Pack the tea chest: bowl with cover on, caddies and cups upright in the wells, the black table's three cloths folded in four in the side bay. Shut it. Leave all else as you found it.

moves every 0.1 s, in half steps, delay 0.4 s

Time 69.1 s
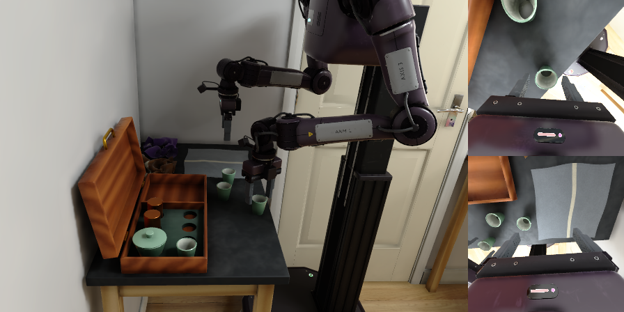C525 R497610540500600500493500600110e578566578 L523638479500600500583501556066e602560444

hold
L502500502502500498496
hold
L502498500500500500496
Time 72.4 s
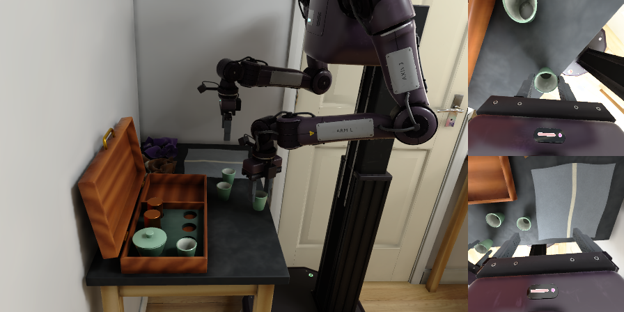C525 R497610540500600500493500600110e578566578 L523635479500600501583500556047e604560445

L453492459
L453498457498500500500
L453498457
L453498457
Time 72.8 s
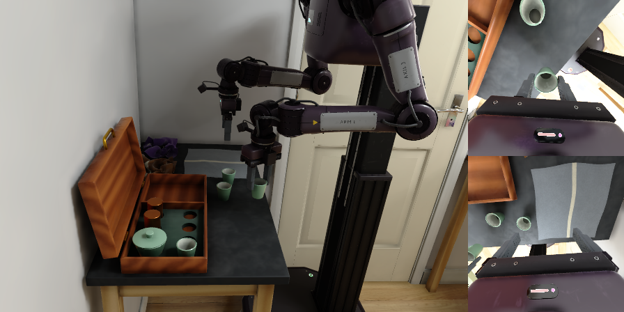C525 R497610540500600500493500600110e578566578 L520625476500600501583500556047e607560453

L453498457
L453498457
L453498457
L453498457
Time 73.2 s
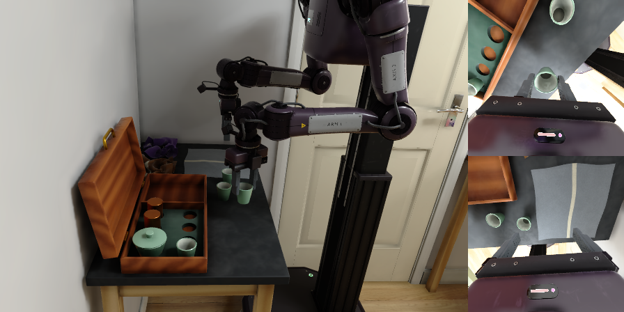C525 R496610540500600500493500600110e578566578 L509624466500600500583500556047e599563461

L453498455
L453498457
L453498457
L453498457
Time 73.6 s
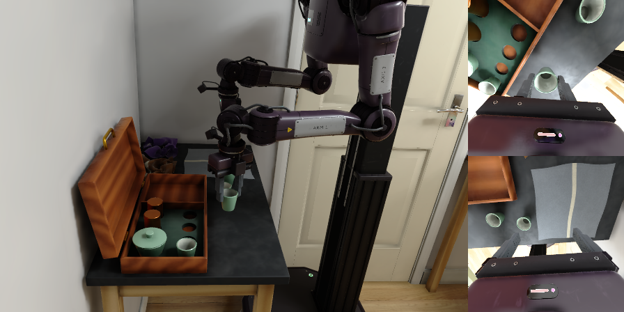C525 R497610540500600500493500600110e578566578 L498624456500600500583500556047e588566464

L453498457
L455498457
L455504457
L459512461
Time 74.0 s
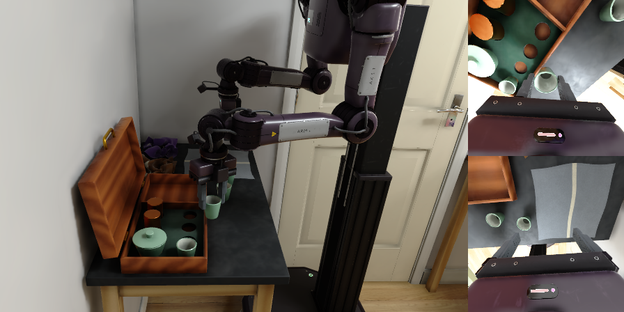C525 R497610540500600500493500600110e578566578 L487624447500600500583500556047e576567463

L476526476
L493540491
L500536500
L502520502
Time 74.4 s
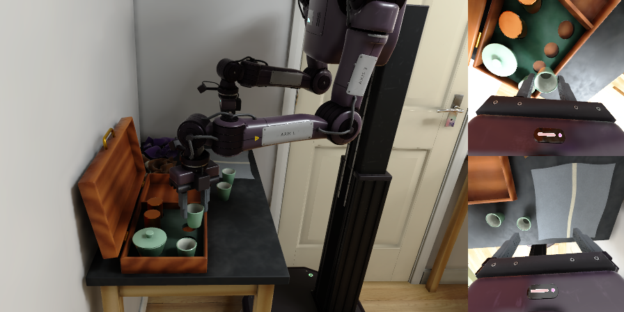C525 R497610540500600500493500600110e578566578 L477625437500600500583500556047e564567458

L504508502
hold
hold
hold
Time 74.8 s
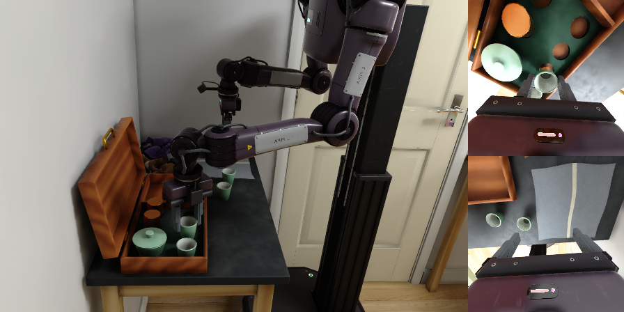C525 R497610540500600500493500600110e578566578 L474633435500600500583500556047e561566453

hold
hold
L500498504
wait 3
L502500500
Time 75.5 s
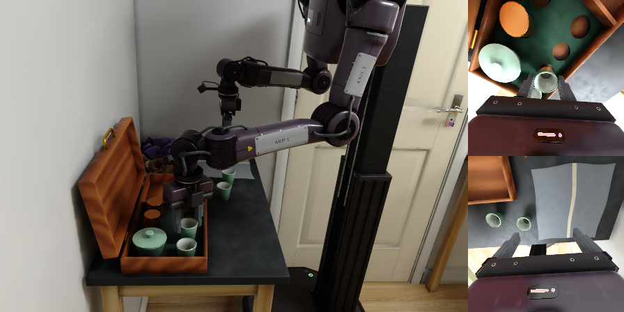C525 R497610540500600500493500600110e578566578 L475634435500600500583500556047e561566453

L502504500
L502506500
L502506500
L502508502
L502508502
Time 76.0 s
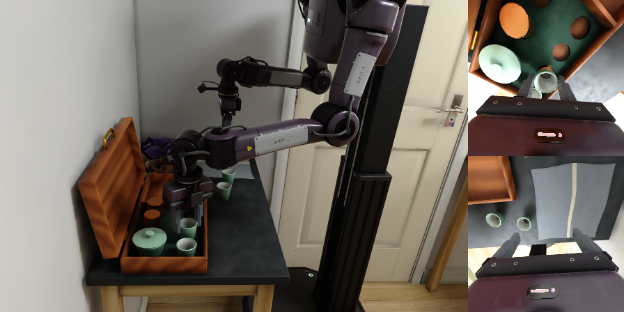C525 R497610540500600500493500600110e578566578 L474634435500600500583500556047e561566453

L502506500
L502506500
L502508502
L502508502
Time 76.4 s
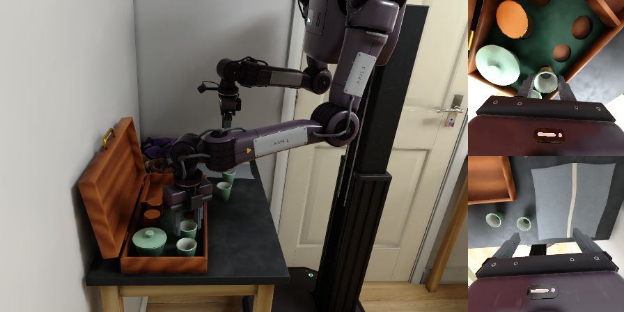C525 R497610540500600500493500600110e578566578 L474636435500600500583500556047e561566452

L502504500
hold
L502500502
hold
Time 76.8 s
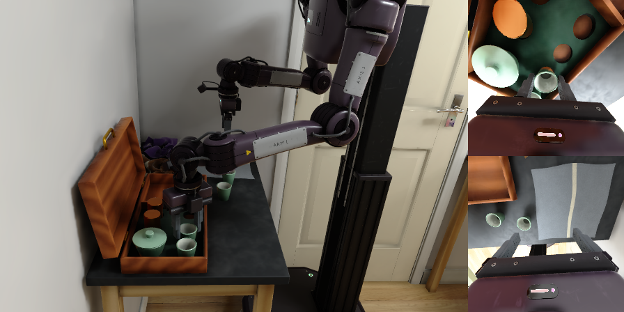C525 R497610540500600500493500600110e578566578 L474638435500600500583500556047e560566451

hold
L502500502500500500510
L502500502500500500509
hold
hold
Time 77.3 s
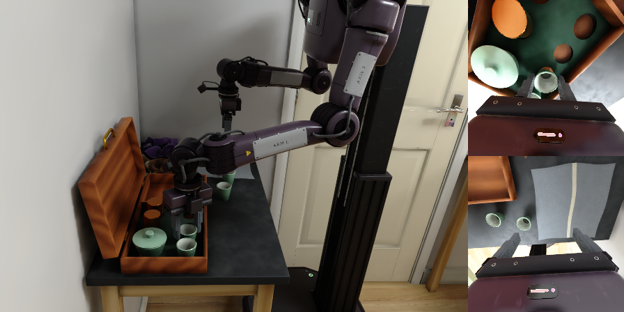C525 R497610540500600500493500600110e578566578 L474639435500600500583500556047e560566451

hold
hold
L502498500
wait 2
R500500506500504500500 L502490500
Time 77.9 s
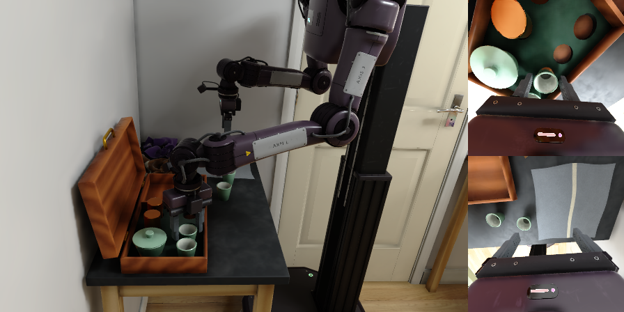C525 R497610540500600500493500600110e578566578 L474639435500600500583500556056e560566451

R495500512500510500500 L502480500
R491502517500518500500 L502466502
R486502525500524502500 L504454502
R482502531500530502500 L504448506
R482504533500534500500 L507452515
R482504533500534500500 L512468531
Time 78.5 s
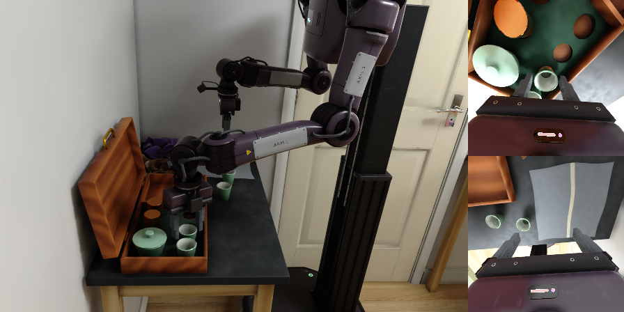C525 R496610541500600500496500600110e578566578 L474637435500600500583500556056e560566452

R482502531500534500500 L519484545500500500503
R482500531500534500500 L522494556
R484500531500534502500 L524498560
R484502531500534502500 L524500560
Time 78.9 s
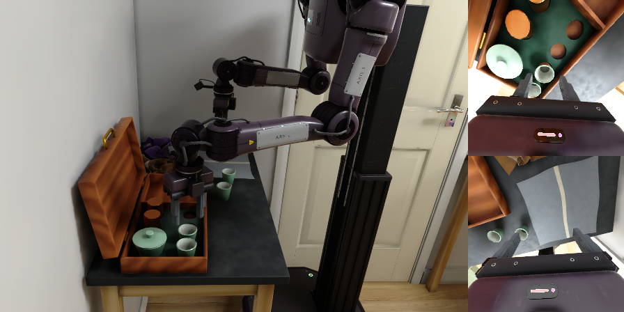C525 R492611547500600500518500598110e577567578 L475627436500600500583500556056e562566456

R484502531500534500500 L524500560
R482502531500532500500 L522500560
R482502531500532500500 L522500560
R484502531500534500500 L524502560
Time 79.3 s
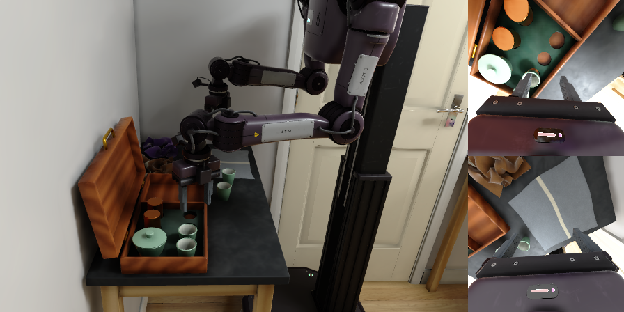C525 R488612554500600500543500590110e575567577 L479625448500600500583500556059e567567460

R484500529500534500500 L524500560500500500504
R482500529500534500500 L524500558
R484502531502534500500 L524500558500500500505
R484500531502534500500 L522500560
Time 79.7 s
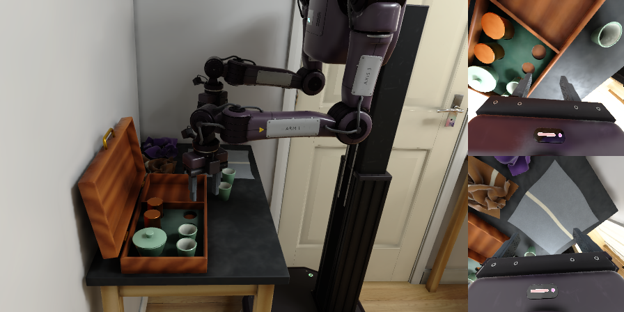C525 R483612561500600500564500576110e572567577 L484625461500600500583500556059e573568461

R482500531500534502500 L522500560
R482502529500534502500 L524500560
R484502529500534500500 L524500558
R484500529500532500500 L522502556
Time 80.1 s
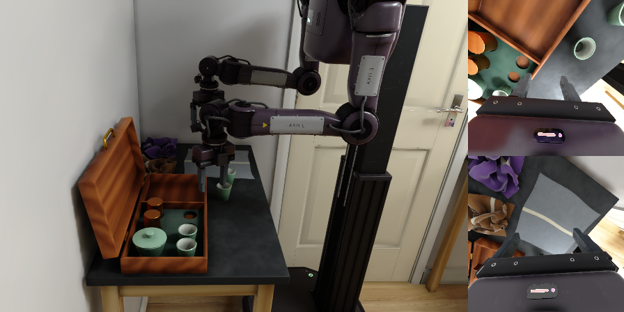C525 R479613567500600500582500557110e568567577 L489626474500600499583501556064e577567460

R484500527500532500500 L520506553500500498503
R486504525500530500500 L517522539
R486506525502524500500 L512536525
R491504517502516500500 L505534510
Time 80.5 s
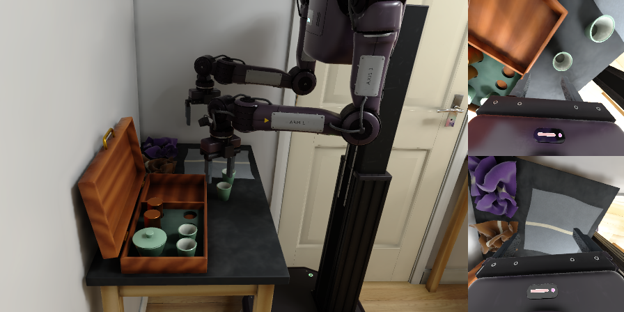C525 R475613574500600500594500533110e564567577 L493626487500600499583501556064e579567459

R495502508500510502500 L502524502
R500500502 L502512498
R504498500500502500500
hold
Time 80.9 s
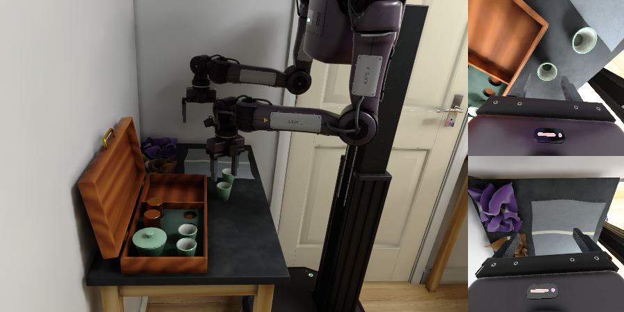C525 R471615580500600500599500512110e560567578 L497630496501600499583500556066e577567458

hold
hold
hold
hold
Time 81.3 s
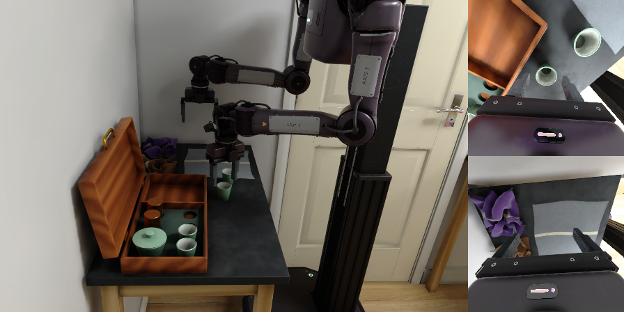C525 R471615581500600500600500507110e559567578 L497634496501600499583500556067e576567457

hold
R504498498 L502500498
hold
R502498498
hold
L502500498
hold
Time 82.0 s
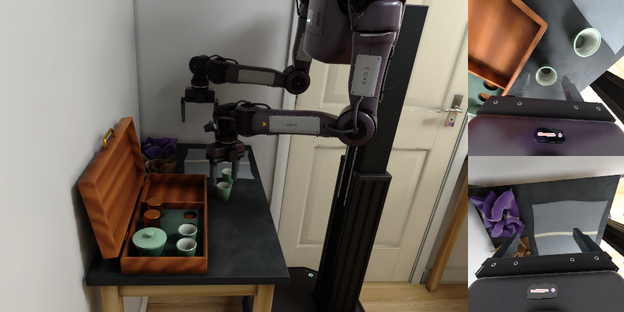C525 R471615581500600500600500507110e559567578 L497634496501600499583500556067e576567457

L502502498
L504506498
L502512498502500502500
L502518500502500502497
L504522500
L504520498
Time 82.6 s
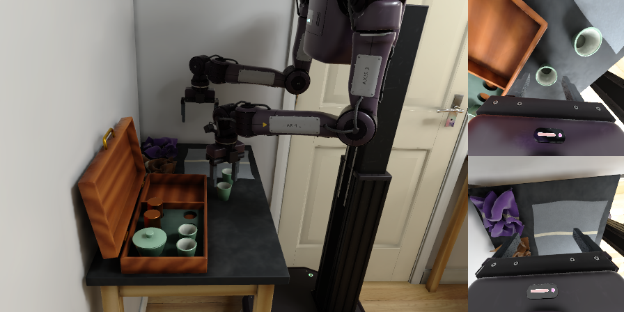C525 R471615581500600500600500507110e559567578 L497635496501600499583500556067e576567457

L502514500
L502508500
hold
hold
